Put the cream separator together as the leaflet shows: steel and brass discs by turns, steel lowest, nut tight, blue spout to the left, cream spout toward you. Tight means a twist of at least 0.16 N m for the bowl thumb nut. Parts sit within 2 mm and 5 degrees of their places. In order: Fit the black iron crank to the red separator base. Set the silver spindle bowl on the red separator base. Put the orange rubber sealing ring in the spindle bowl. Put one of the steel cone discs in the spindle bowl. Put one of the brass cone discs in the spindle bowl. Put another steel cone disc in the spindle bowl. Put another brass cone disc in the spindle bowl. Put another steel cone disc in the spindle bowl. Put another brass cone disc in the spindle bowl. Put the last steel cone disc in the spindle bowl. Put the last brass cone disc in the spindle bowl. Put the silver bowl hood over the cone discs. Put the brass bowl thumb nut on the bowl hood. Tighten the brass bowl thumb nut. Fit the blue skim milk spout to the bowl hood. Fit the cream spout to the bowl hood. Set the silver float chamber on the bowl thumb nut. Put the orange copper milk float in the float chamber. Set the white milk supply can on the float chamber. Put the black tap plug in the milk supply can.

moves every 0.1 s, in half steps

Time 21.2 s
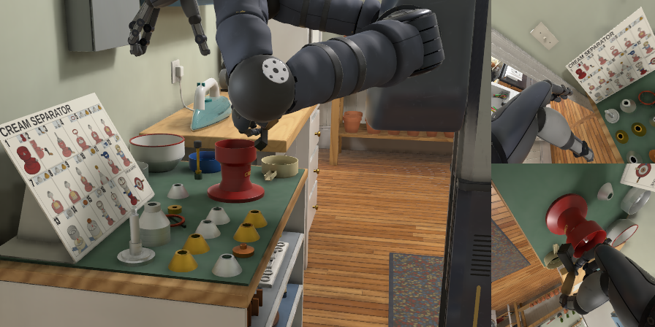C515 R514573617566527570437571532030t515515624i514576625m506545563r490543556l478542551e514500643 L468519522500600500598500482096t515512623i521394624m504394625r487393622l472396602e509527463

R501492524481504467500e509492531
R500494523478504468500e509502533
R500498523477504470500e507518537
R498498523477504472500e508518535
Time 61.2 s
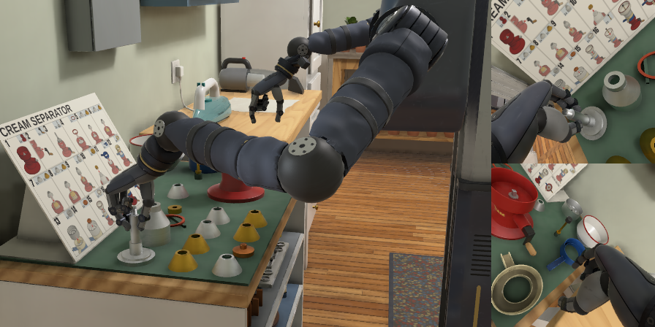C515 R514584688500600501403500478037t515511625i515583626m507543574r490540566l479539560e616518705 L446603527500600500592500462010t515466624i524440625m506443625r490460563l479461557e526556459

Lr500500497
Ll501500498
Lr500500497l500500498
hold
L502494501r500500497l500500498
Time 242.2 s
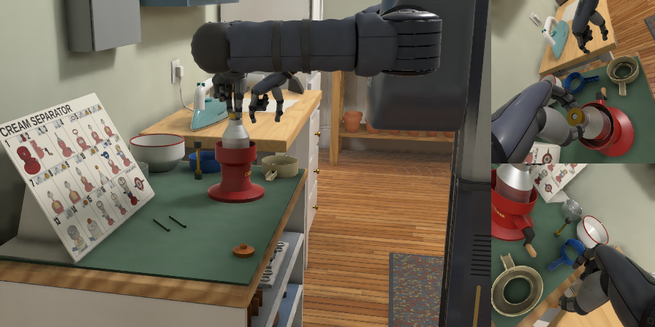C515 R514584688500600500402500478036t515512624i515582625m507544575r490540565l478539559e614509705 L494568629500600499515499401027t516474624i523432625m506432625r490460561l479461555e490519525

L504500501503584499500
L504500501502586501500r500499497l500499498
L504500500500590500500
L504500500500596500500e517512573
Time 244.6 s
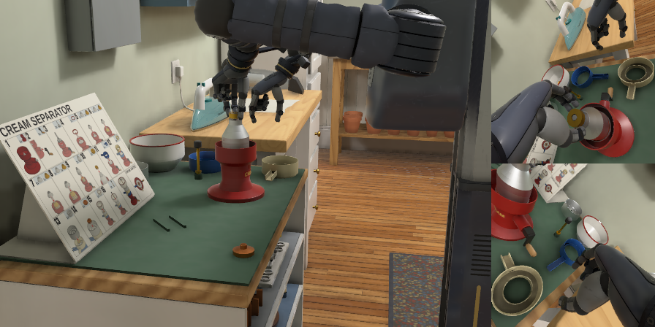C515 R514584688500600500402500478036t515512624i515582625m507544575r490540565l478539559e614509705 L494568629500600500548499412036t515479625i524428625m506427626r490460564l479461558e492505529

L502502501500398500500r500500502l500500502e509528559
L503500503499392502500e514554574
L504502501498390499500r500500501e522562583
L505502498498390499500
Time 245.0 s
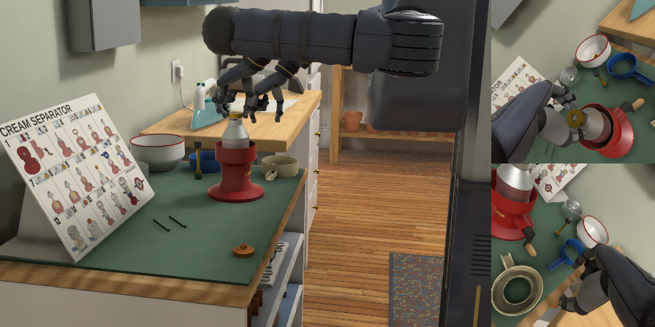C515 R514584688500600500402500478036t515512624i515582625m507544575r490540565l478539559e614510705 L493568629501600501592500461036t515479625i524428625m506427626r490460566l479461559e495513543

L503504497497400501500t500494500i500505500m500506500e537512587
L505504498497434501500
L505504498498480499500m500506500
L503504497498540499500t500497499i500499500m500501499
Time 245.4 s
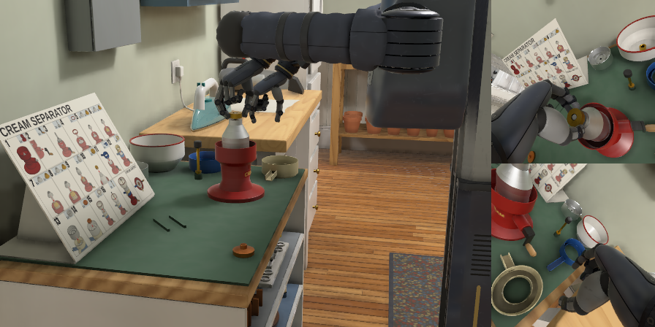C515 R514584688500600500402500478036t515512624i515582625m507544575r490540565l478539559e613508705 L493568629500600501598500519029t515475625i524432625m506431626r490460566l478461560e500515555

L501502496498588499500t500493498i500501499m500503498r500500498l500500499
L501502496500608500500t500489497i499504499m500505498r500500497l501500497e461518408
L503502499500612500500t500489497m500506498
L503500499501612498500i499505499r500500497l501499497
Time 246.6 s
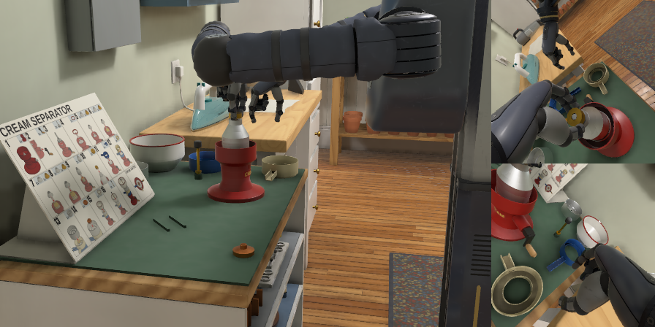C515 R514584688500600500402500478036t515512624i515582625m507544575r490540565l478539559e614510705 L493569629500600499466499406027t516474624i523432625m506432625r490459558l479460553e491525528

L506500500500596500500e519506580
L504500500500602500500e525472597
L504500500500604500500r500498499l500499499e536468617
L504500500500602500500
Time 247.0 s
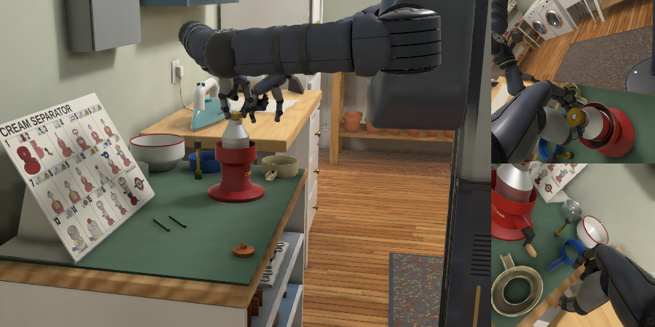C515 R514584688500600500402500478036t515512624i515582625m507544575r490540565l478539559e614509705 L493569629500600500417500444027t516474624i523432625m506432625r490459556l478459552e496522546

L507500498500594500500
L509498499499560502500
L510498497497522501500
L507500494497504501500
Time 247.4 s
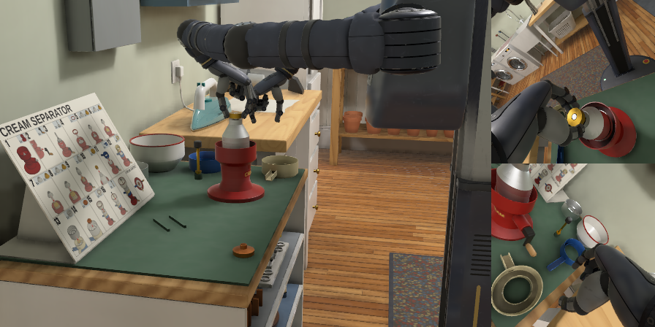C515 R514584688500600500402500478036t515512624i515582625m507544575r490540565l478539559e614509705 L493569629500600500400500495027t516474624i523432625m506432625r490457556l478458551e504521561

hold
L508500497t499492498i500503500m500504499
L507498498499494502500t500497500i500501500m500501500
L505500498500482500500t500501500i500499500m500499500
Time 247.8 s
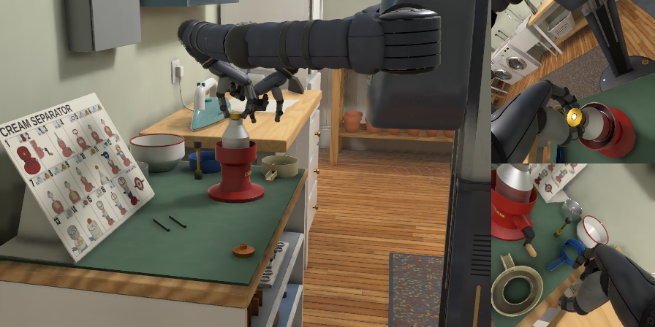C515 R514584688500600500402500478036t515512624i515582625m507544575r490540565l478539559e614509705 L493569629500600500400500494028t516474624i524432625m506431625r490457556l478458551e504521561

L503500497500450500500t500502500i500498500m500498500e469504452
L503500497499416502500t500503500i500496500m500496500
L502500494500398500500m500497500
L502502494502394501500i500499500e462498398
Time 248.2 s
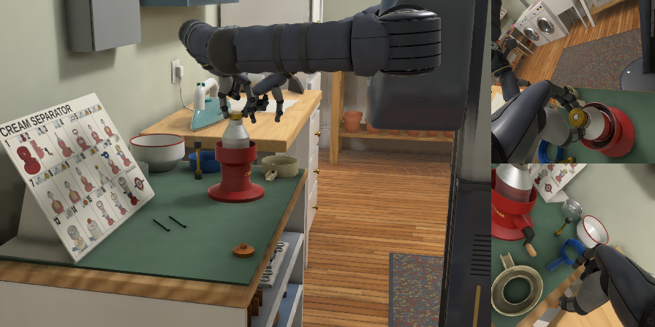C515 R514584688500600500402500478036t515512624i515582625m507544575r490540565l478539559e614509705 L493568629499600499417499444035t515478625i524429625m506428625r490457556l478458551e495522543

L503502497502398501500
Re483512504 L504500500502404501500t500501500r500501504l501502502e484456432
L504500500503412499500i500499500l501503503
L503500499502422501500r500502507l501502506e500436478
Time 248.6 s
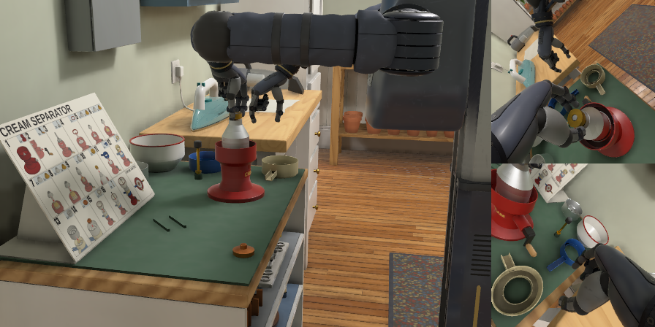C515 R514584688500600500402500478036t515512624i515582625m507544575r490540565l478539559e614509705 L494569629500600499467499406035t515478625i524429625m506428625r490458558l478459552e491512527

L503502499500428500500l500501504
L503500499500430500500r500500503
L504500500500430500500r500500502l500500502e503486508
L504502500500430500500r500500502e495532507
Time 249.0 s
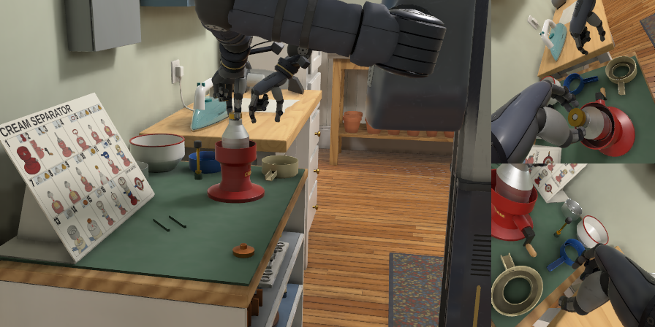C515 R514584688500600500402500478036t515512624i515582625m507544575r490540565l478539559e614509705 L493568629500600499525499403036t515479625i524428625m506428625r490459563l478461557e492500527

L504504500501424498500e494556517
L503502499500410500500r500500502l500500502
L502502501500396500500r500501501e511532566
L503500503499392502500e515562577
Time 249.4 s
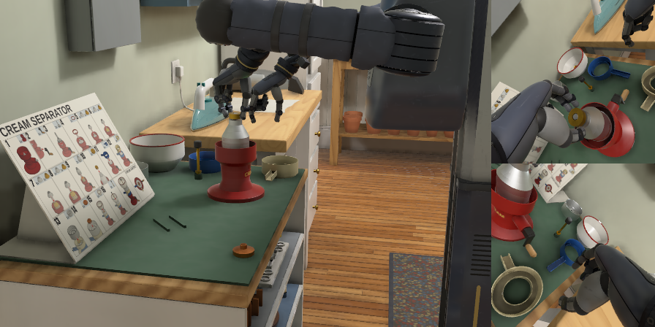C515 R514584687500600500402500478036t515512624i515582625m507544575r490540565l478539559e614509705 L493568629501600501579500438036t515479625i524428625m506428625r490459566l478461559e493508535

L504502501498390499500
L505504498498390499500
L503502497497406501500t500494500i500505500m501505500e536510580
L505504498497442501500
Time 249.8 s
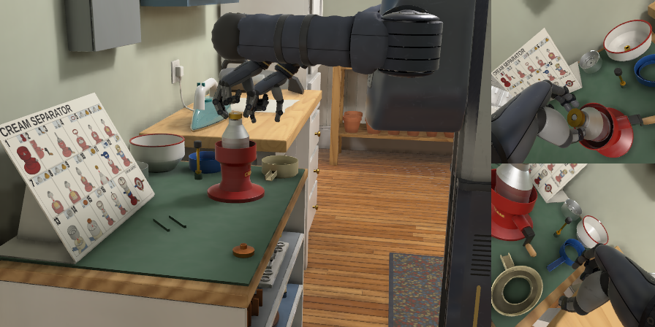C515 R514584688500600500402500478036t515512624i515582625m507544575r490540565l478539559e614509705 L493568629500600501600500503036t515479625i524428625m506428625r490460566l478461560e499515553

L503502497498490499500t500494500m500505500
L503504497498550499500t500497499i499500500m500501499
L503502497498594499500t500494498i499502499m500503498r500500499l501500499
L503502497500610500500t500490497i499504499m500505498r500500497l501500497e461516406
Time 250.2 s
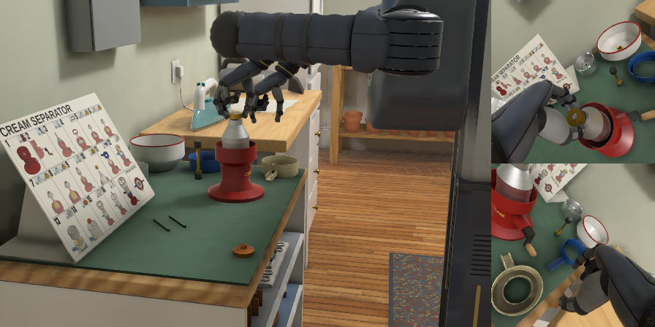C515 R514584688500600500402500478036t515512624i515582625m507544575r490540565l478539559e614509705 L494569629500600500600500493029t516475625i523431625m506431625r490460566l478461560e496514547

L503502499501612498500t500489497i500505499
L503502499501612498500m500506499r500500497
L503502499502608501500r500500497l501499497
L503500499502598501500
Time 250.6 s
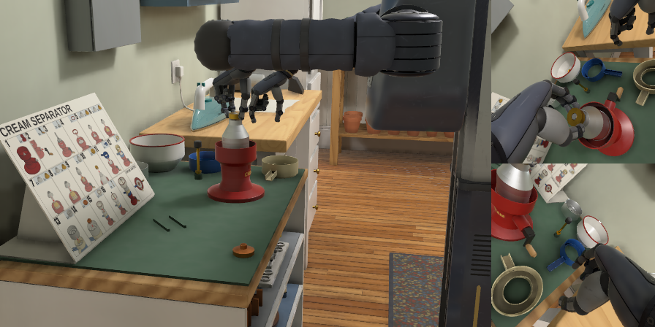C515 R514584688500600500402500478036t515512624i515582625m507544575r490540565l478539559e614509705 L494569629500600499555499417027t516474624i524432625m506431625r490460562l479461556e491518529

L502500501501590498500t499490498r500500497
L502500501501586498500r500500497l500500498
L502500501503584499500
L502500501503584499500r500499498l500500498
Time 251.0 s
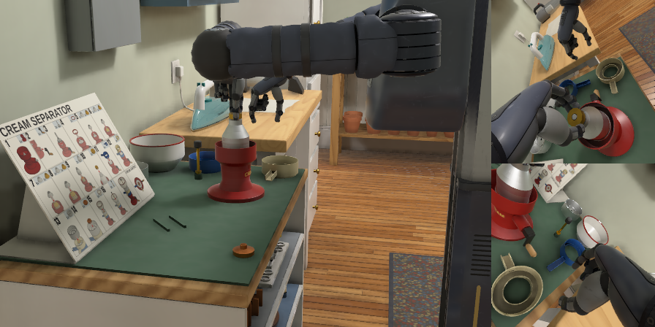C515 R514584688500600500402500478036t515512624i515582625m507544575r490540565l478539559e614509705 L493569629500600499494499400027t516474624i524432625m506432625r490460559l479460553e490522525

L504500501500586500500
L504502501500590500500e514522563
L504502501500598500500r499499499l500499499e519492580
L504502500500604500500e526470600
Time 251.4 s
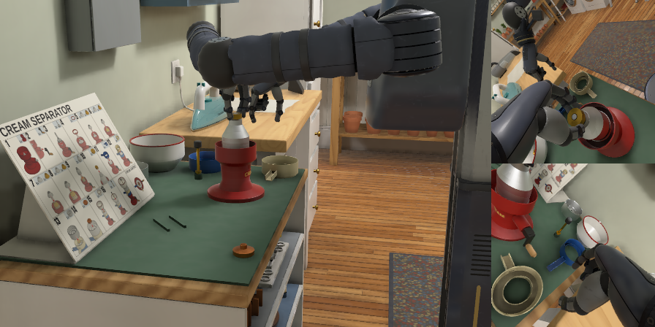C515 R514584687500600500402500478036t515512624i515582625m507544575r490540565l478539559e614509705 L493569629500600500433500426027t516474624i524433625m506432625r490459558l479460552e493525536

L504500500500604500500
L504500500498602499500r500499499l500499499
L507500498497586501500t499493499i499503500m500503499
L509500499497544501500t499499500i500501500m500501500l501500500
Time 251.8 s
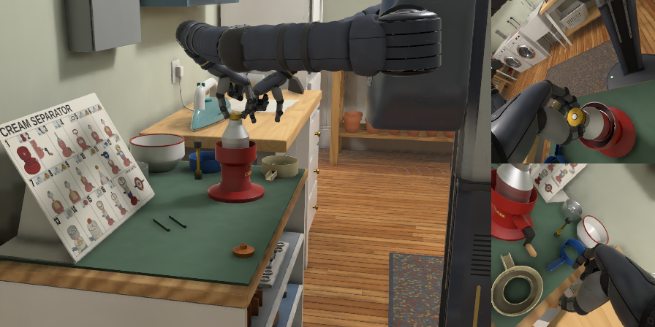C515 R514584688500600500402500478036t515512624i515582625m507544575r490540565l478539559e614509705 L493569629500600501401500487027t517474624i524432625m506432625r490458556l478458551e502521558

L507500498497494501500t499501500i500499500m500499500r500501501l500501501e505492508
L504500495497446501500t499502500i500497500m500497500
L504502495499412502500t499503500i500496500m500495500
L504502495500396500500
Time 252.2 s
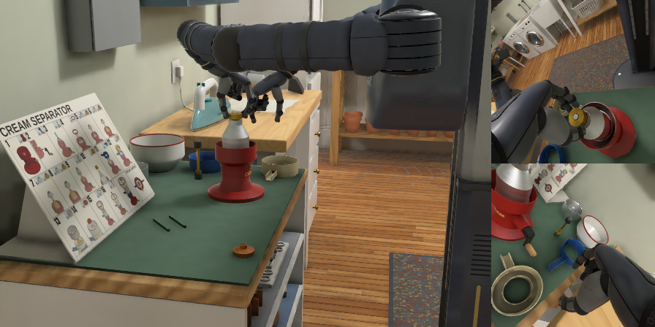C515 R514584688500600500402500478036t515512624i515582625m507544575r490540565l478539559e614509705 L493569629499600500406499467032t516477625i524430625m506430625r490459557l478459552e497522548

L504500495500394500500i500499500m500498500e465494401
L505500498500400500500r500500502l501500501
Re483512504 L504500500500406500500t499500500r500500504e486450437
L504500500502414501500i500499500l501501505
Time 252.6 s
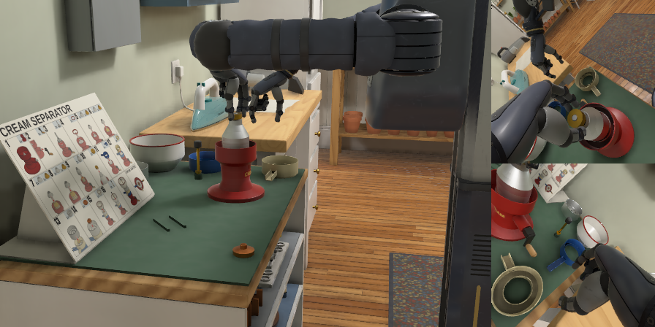C515 R514584687500600500402500478036t515512624i515582625m507544575r490540565l478539559e614509705 L494569629500600499454499411036t516479625i524428625m506427625r490459558l478459552e491515529

L503500499502424501500
L503502499500428500500r500500502l500501503e507436498
L503502499500430500500r500500502l500500502e508452507
L504500500500430500500r500500502l500500502e502498511
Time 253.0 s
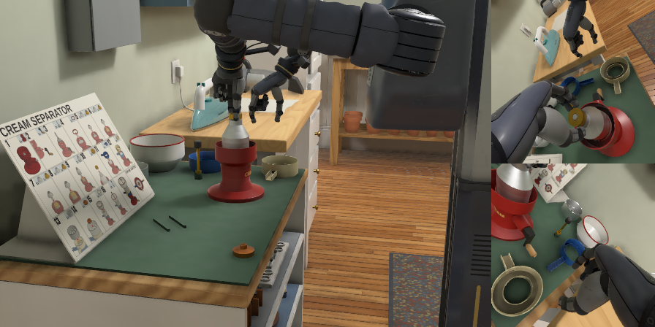C515 R514584688500600500402500478036t515512624i515582625m507544575r490540565l478539559e614509705 L493569629500600499515499401036t515479625i524427626m506427625r490459562l478461557e492501527

L506502500500430500500r500500502e496536511
L503502499500422500500r500500502l500500502e497550525
L503502499500406500500r500500502
L504502501500394500500e512536569
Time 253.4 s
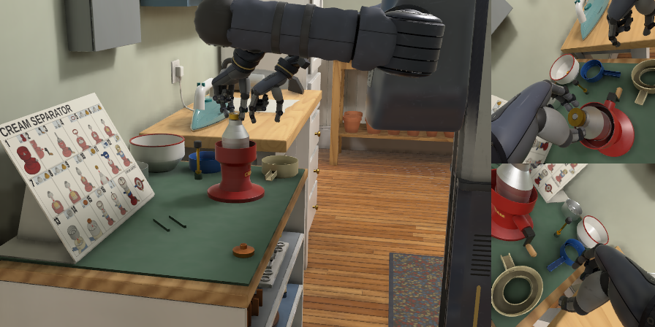C515 R514584687500600500402500478036t515512624i515582625m507544575r490540565l478539559e614509705 L493569628501600500568499427037t515479625i524427626m506427625r490459565l478461559e492507532

L503500503499390502500e518562582
L504502500498390499500
L503504497498392499500
L503504497497412501500t500493500i500506500m500505500e533510575
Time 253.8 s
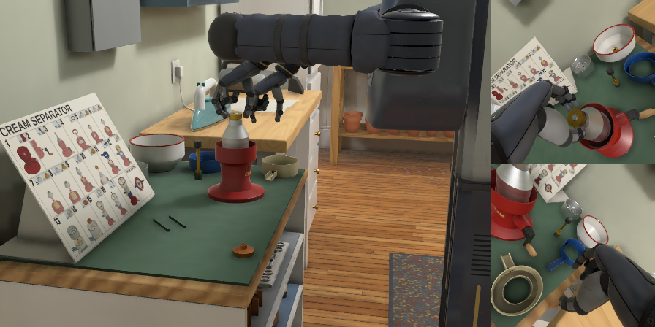C515 R514584688500600500402500478036t515512624i515582625m507544575r490540565l478539559e614509705 L493568629501600501599499488037t515479625i524427626m506427625r490459565l478461560e497516550

L505504498497448501500
L505502498498504499500i500506500m500505500
L503502497498562499500t500496499i500501500m500501500e475488448
L501502496498598499500t500493498i499503499m500503499r500500499l501500499e461506417
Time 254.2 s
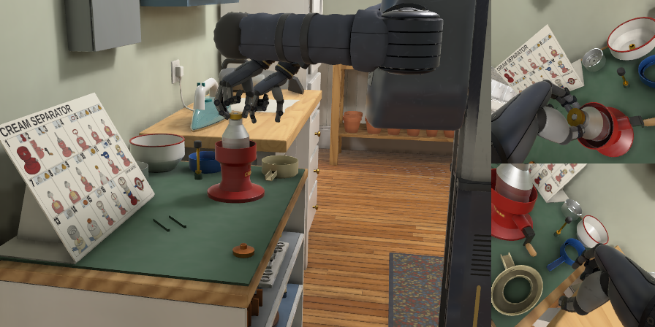C515 R514584688500600500402500478036t515512624i515582625m507544575r490540565l478539559e614509705 L494569629500600500600500499028t515475625i524432626m506430626r490459565l478461560e498515550

L503502497500610500500t500489497i499504499m500505498r500500497l501500497
L503502499501612498500
L503502499500614500500t499489497i499505499r500500497
L503502499502608501500m500505498r500500497l501500498
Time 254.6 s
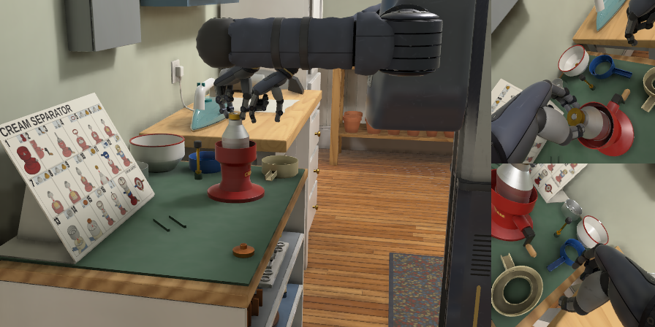C515 R514584688500600500402500478036t515512624i515582625m507544575r490540565l478539559e614509705 L494569629500600499567499426027t516473625i524432626m506431625r490459563l479461557e491517532

L501500498503596499500l501500498
L500500500501588498500r500500497l500500498
L502500501501584498500m500506498l500500498
L502500501503584499500r500499497l500500498
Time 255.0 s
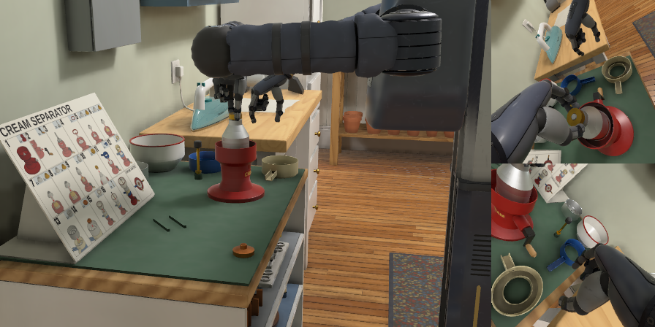C515 R514584688500600500402500478036t515512624i515582625m507544575r490540565l478539559e614509705 L494569628500600498506498400027t516473624i523432626m506431625r490459559l479461554e490521525

L502500501503584499500
L502500501501588498500r500499498l500499498
L502500501501592498500
L504502501501598498500e519490584
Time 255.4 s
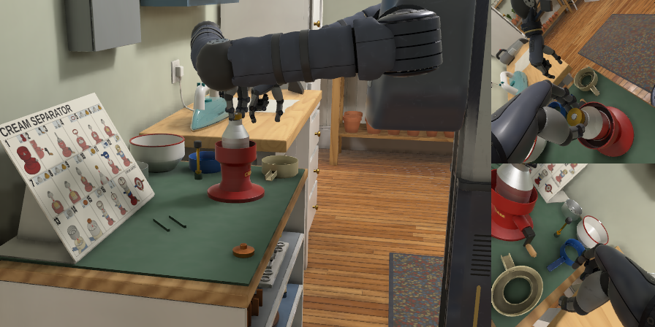C515 R514584687500600500402500478036t515512624i515582625m507544575r490540565l478539559e614509705 L493569628500600499445499417027t516474624i523432626m506431625r490459557l479460552e492527533

L504500501500604500500t498489497r499499499l500499499e527464607
L504498501500604500500
L506500502500602500500
L508500501498580499500
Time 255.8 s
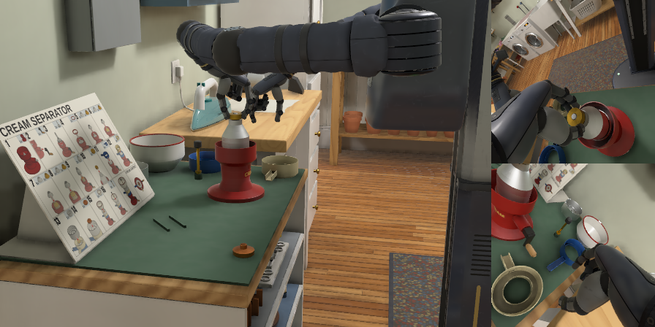C515 R514584688500600500402500478036t515512624i515582625m507544575r490540565l478539559e614509705 L493569629499600500405499468027t516473624i523432626m506431625r490458556l478459551e500522554

L509498499498542499500
hold
hold
L508500497500494500500t497491498i500504499m500504499
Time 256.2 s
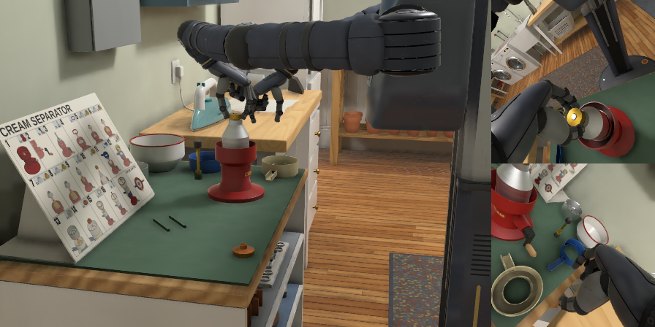C515 R514584688500600500402500478036t515512624i515582625m507544575r490540565l478539559e614509705 L493569629500600500400500495027t516474624i523432626m506431625r490458556l478459551e504521561

L507500498500482500500t499497500i500501500m500502500e493496491
L506500500500450500500t500501500i500499500m500499500
L503500499500416500500t501502500i500497500m500498500
L502502494500398500500t501503500i500496500m500496500e453512394
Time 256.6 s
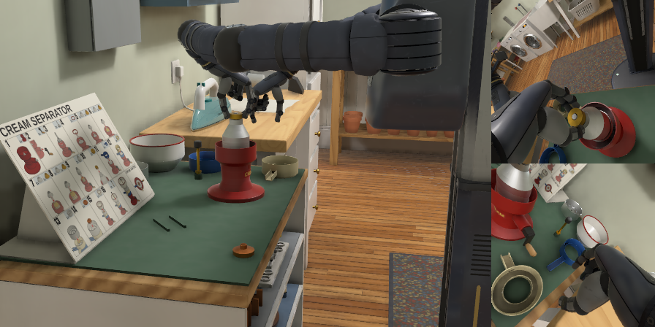C515 R514584688500600500402500478036t515512624i515582625m507544575r490540565l478539559e614509705 L493569629499600499408499461031t515476625i524431626m506430625r490458556l478459551e497522549

L502500494500394500500m500497500
L503500497502398501500m500499500e474480413
L504500500502404501500t500501500i500498500r500501502l500501501e484454430
L504500500503412499500i500499500r500501504l501503503
